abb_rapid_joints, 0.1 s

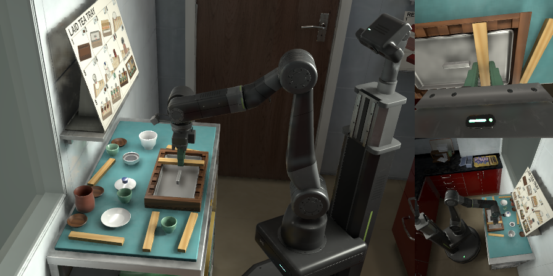R joints 32 19 87 0 74 -1, 386 -278 60, 1 0 -100, -52 -86 0, 21. Torso joints 247. Base. Camera 884 890 927, -39 -76 -52, -90 44 2
MoveAbsJ [31.8,18.5,87.3,0.1,73.9,-0.6], vmax, fine, tool0;
g_MoveTo 20.8;
Set_torso [246.6];
Set_base [0.0,0.0,0.0];

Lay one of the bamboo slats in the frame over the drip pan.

MoveAbsJ [31.8,18.7,87.5,0.1,73.5,-0.6], vmax, fine, tool0;
g_MoveTo 0.5;
